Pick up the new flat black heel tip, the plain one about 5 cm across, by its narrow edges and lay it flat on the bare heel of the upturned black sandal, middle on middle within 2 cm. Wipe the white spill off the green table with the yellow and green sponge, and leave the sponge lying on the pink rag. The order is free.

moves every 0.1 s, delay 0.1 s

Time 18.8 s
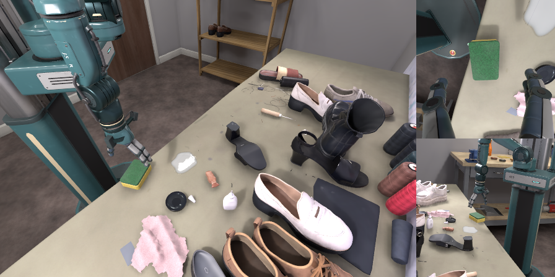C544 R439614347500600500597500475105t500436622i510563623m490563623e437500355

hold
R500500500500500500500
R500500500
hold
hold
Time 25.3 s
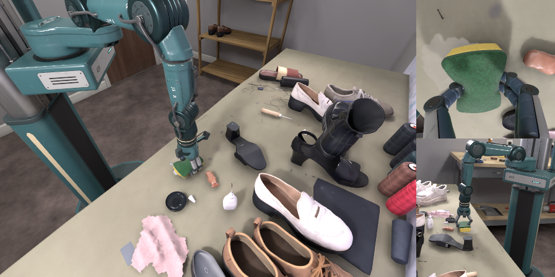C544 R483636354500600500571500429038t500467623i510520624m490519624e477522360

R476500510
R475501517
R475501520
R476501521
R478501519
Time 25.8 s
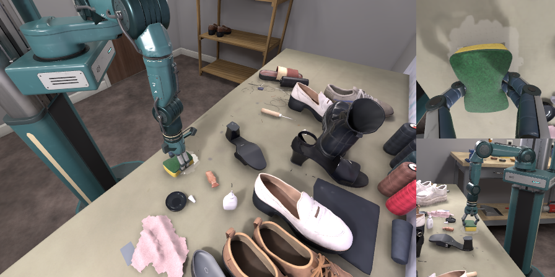C544 R472636360501600499571499429039t500471622i510524624m490524624e466522366

R482501516
R488501510
hold
hold
hold
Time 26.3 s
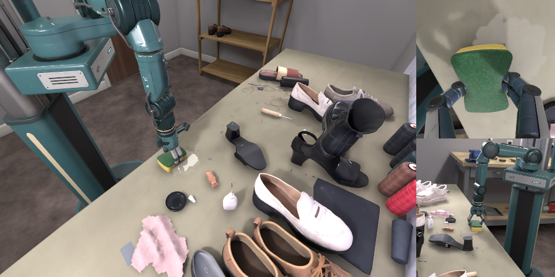C544 R467636365501600499571499429039t500471622i510524624m490524624e460522372

R496491501
R496480499501501501500
R499472488501505500500
R500470475501510500500
R500475462501514500500
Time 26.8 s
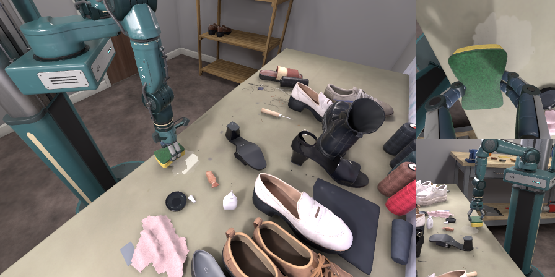C544 R467627362500600500567499426038t500469623i510523624m490523624e461515370

R499482455500516500500
R499490452500516500500
R500496453500515500500
R499499460500512500500
R499499471500509500500e499500469
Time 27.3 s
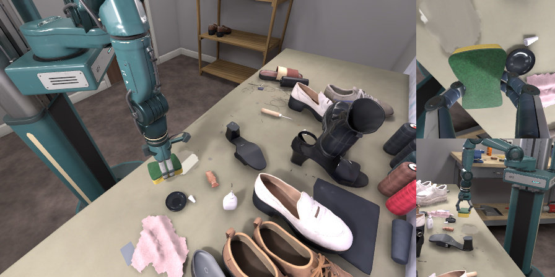C544 R467620337500600500543500410038t500469623i510523624m490522624e461507344

R499499479500506499500
R499500481500506499500
R499500482500506500500
R499499479500506500500
R500499466500510499500e486505475
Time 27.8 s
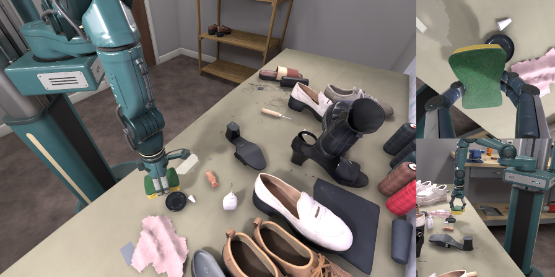C544 R467620325499600500531500405038t500469623i510523624m490522624e459507335

R500499453500514499500
R498500445500518499500
R500501448500517499500
R501504452499516500500
R500508455499515500500
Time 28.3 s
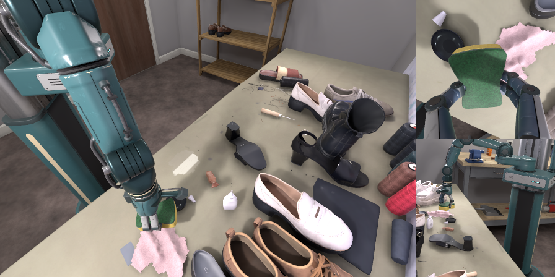C544 R467621299500600500503500400038t500469623i510523624m490522624e450515323

R500517468500510500500
R500523482500505500500
R500523493
R500518499
R500510501
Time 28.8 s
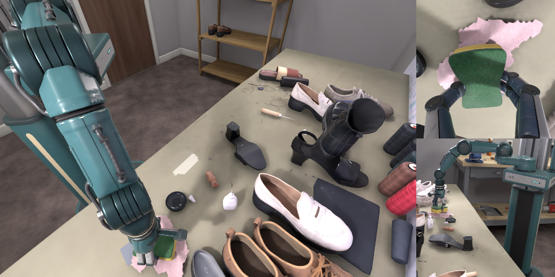C544 R467632289499600501493501400038t500469623i510523624m490522624e448530319

hold
R499500501499500499500
hold
hold
R500499500
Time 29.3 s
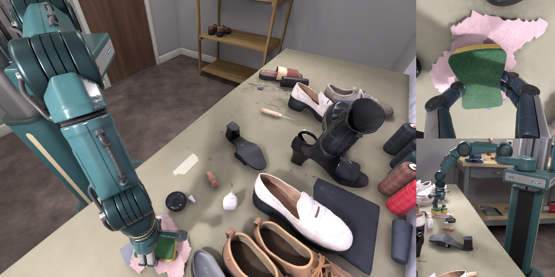C544 R467633289500600500493500400038t500469623i510523624m490522624e448530319

hold
Rt500504500i500497499m500497499
Rt500495500i500508500m500508500
Rt500485500i500521500m500521500
Rt500484499i500524499m500524499
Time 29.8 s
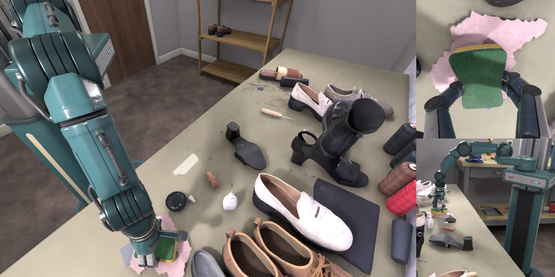C544 R467633289500600500493500400053t500463623i510530625m490530625e448530319

Rt500486499i500522498m500522498
Rt500492499i500511498m500511498
Rt500497500i500504499m500504499
hold
Rt500501500i500499500
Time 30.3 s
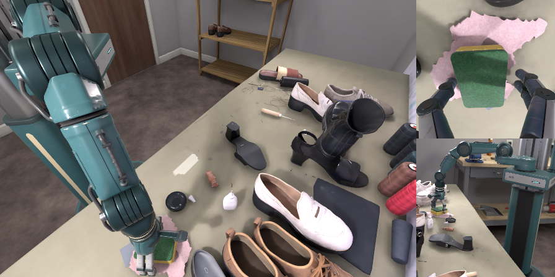C544 R467633289500600500493500400084t500450622i510549623m490549623e448530319

hold
R499495501
R499486501
R500476501
R500467501
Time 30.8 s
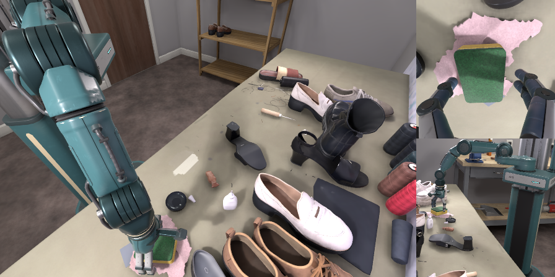C544 R467627289501600500493500400083t500451622i510549623m490549623e448525319

R499461501
R499457501
R499461501
R499472501
R499484500
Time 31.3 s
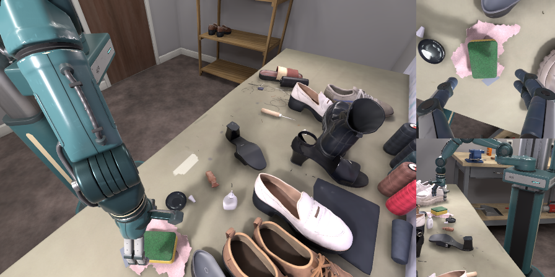C544 R467609289501600499493499400083t500451622i510549623m490549623e447510321

R499493501
hold
R500499501
hold
hold
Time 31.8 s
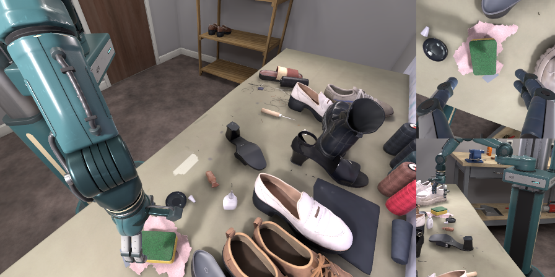C544 R467606289500600500493500400083t500451622i510549623m490549623e446507322

hold
R500499502
hold
hold
hold
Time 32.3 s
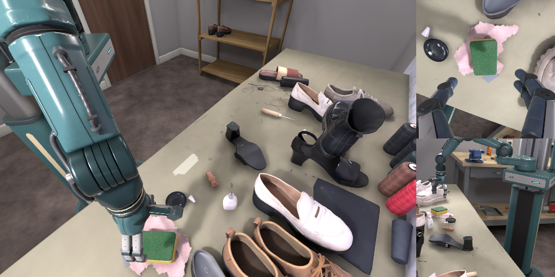C544 R467606290500600500493500400083t500451622i510549623m490549623e446507323

hold
hold
hold
hold
hold
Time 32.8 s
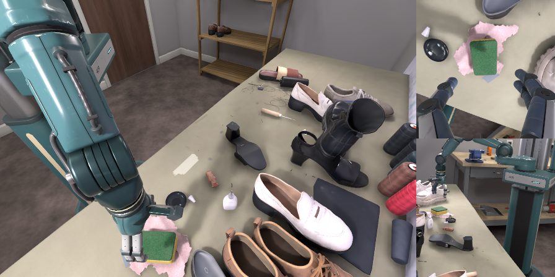C544 R467606290500600500493500400083t500451622i510549623m490549623e446507322

hold
hold
hold
hold
hold
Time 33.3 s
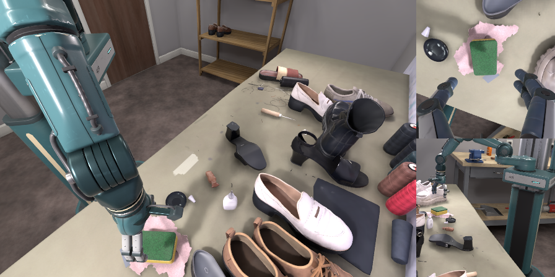C544 R467606290500600500493500400083t500451622i510549623m490549623e446507322

hold
hold
hold
hold
hold
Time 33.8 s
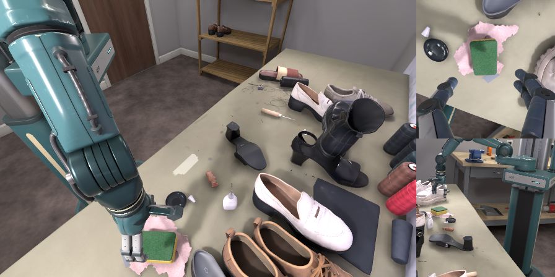C544 R467606290500600500493500400083t500451622i510549623m490549623e446507322

done
